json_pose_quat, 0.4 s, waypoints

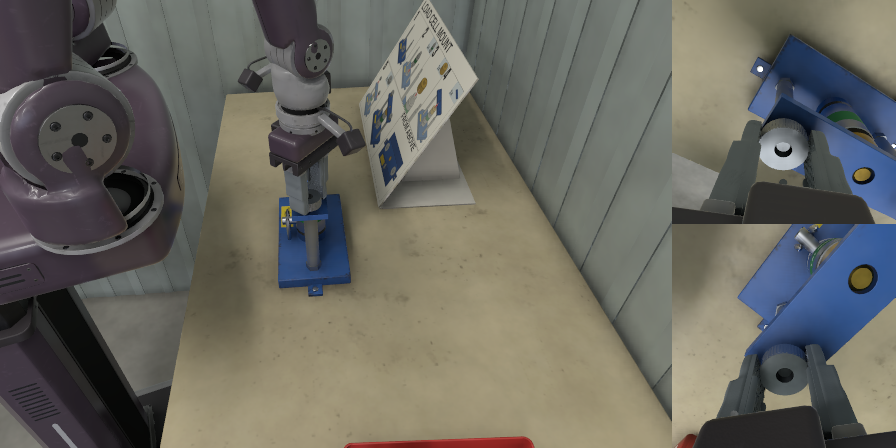R 313 -94 169, -1 0 -100, 83 56 -1, 34. L 360 63 169, 0 0 -100, 7 -100 0, 35. Base. Camera 158 -638 618, 25 70 -67, 93 -36 -2
{"right": {"position": [0.313, -0.094, 0.169], "rotation": [0.004, -0.468, -0.884, 0.003], "gripper": 0.034}, "left": {"position": [0.360, 0.063, 0.169], "rotation": [0.002, -0.999, -0.033, -0.002], "gripper": 0.035}, "base": [0.000, 0.000, 0.000]}

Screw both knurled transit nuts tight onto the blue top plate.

{"right": {"position": [0.313, -0.093, 0.169], "rotation": [0.003, -0.820, -0.573, 0.004], "gripper": 0.000}, "left": {"position": [0.359, 0.063, 0.170], "rotation": [0.002, -0.906, 0.424, 0.001], "gripper": 0.000}}
